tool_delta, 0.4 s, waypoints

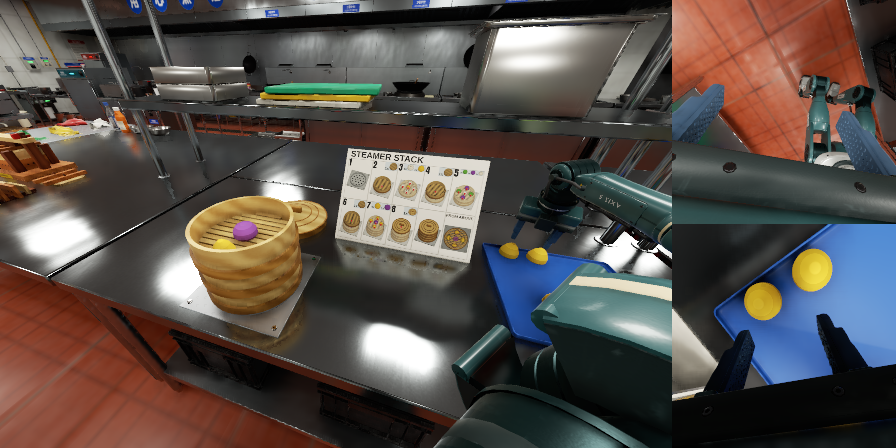R 536 390 503, 16 97 19, 79 -1 -61, 62. L -523 78 -11, 0 100 0, 85 0 53, 110. Base. Head -32 34. Camera 1285, 0 56 83, 100 0 0

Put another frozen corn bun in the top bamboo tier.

R546546529499504504500 L500500500 B500500500
